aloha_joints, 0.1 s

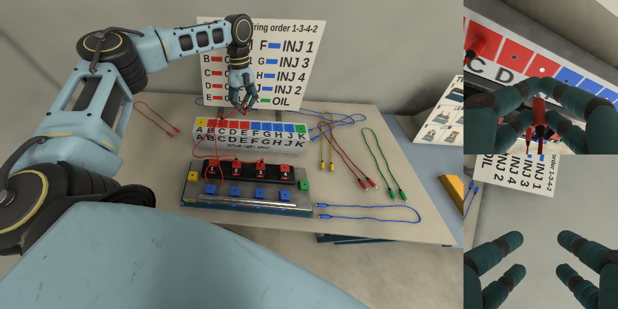R joints 72 97 -56 115 145 -35 -51, 510 -290 1237, 70 69 -21, 9 21 97, 30, tips 19 -23 131, 19 23 131, -19 23 131, -19 -23 131. L joints 98 36 -99 71 113 -89 173, 540 176 1002, -17 -22 -96, 75 -66 2, 0, tips 19 5 130, 19 -6 130, -19 -13 131, -19 11 130. Torso joints 706. Base. Head 25 58. Camera 117 27 1391, 48 22 -85, 42 -91 0
[1.704, 0.627, -1.720, 1.239, 1.972, -1.552, 3.013, 0.00, 0.019, 0.005, 0.130, 0.019, -0.006, 0.130, -0.019, -0.013, 0.131, -0.019, 0.011, 0.130, 1.251, 1.694, -0.983, 2.001, 2.525, -0.619, -0.892, 0.27, 0.019, -0.023, 0.131, 0.019, 0.023, 0.131, -0.019, 0.023, 0.131, -0.019, -0.023, 0.131, 0.706, 0.000, 0.000, 0.000, 0.430, 1.013]

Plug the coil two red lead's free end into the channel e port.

[1.712, 0.606, -1.757, 1.220, 1.989, -1.535, 3.021, 0.00, 0.019, -0.004, 0.125, 0.019, 0.009, 0.122, -0.019, 0.006, 0.123, -0.019, -0.006, 0.123, 1.252, 1.695, -0.985, 2.002, 2.528, -0.618, -0.896, 0.27, 0.019, -0.023, 0.130, 0.019, 0.023, 0.131, -0.019, 0.023, 0.131, -0.019, -0.023, 0.131, 0.706, 0.000, 0.000, 0.000, 0.430, 1.013]
